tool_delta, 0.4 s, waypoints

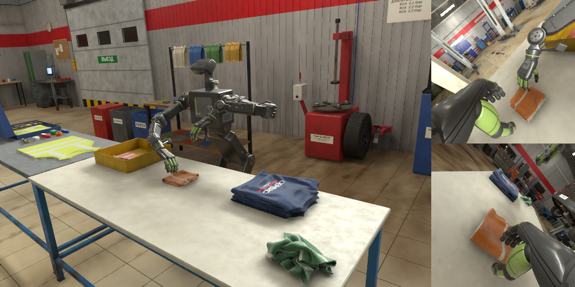R -304 682 1756, 7 98 -19, 75 -18 -64, 50, tips 15 14 124, 21 80 125, 4 79 125, -13 80 122, -28 82 109. L -125 501 1753, -15 99 -8, 86 17 48, 60, tips 15 -9 124, 21 -85 126, 4 -85 125, -13 -84 121, -28 -87 109. Base. Camera 729, -2 29 96, 100 6 0

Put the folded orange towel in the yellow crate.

R502494522500500500499t500500500i500500499m500500500r500500500 L502500500500500500499t500500500i500500499m500500500r500500500l500500500 B500500500
